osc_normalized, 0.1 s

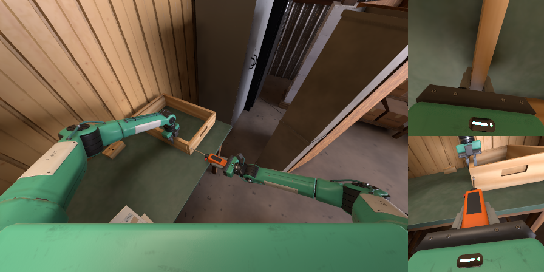R 535 -71 867, 49 83 -27, 86 -51 0, 42. L 691 198 862, 1 0 -100, 86 -50 1, 22. Base. Head 0 50. Camera 134 -1 1579, 64 0 -77, 0 -100 0

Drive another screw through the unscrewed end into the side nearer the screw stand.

[0.003, 0.012, 0.001, 0.000, 0.000, 0.000, 0.42, -0.003, -0.008, 0.000, 0.000, 0.000, 0.000, 1.00, 0.000, 0.000, 0.000, 0.000, 0.000]
